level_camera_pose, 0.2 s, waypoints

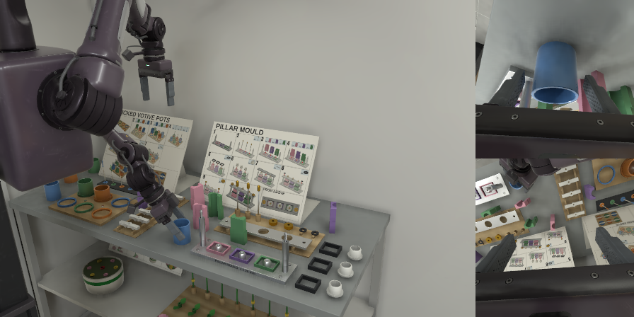R -255 308 1297, 0 100 0, -75 0 67, 110. L -190 685 1155, 53 85 0, 1 -1 100, 80. Base. Camera 729, -1 37 93, 100 3 0
R436577574500600500425500567110 L452671539553585500501499600080 B500500500

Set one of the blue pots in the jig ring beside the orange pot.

L452671539553585500501499600046
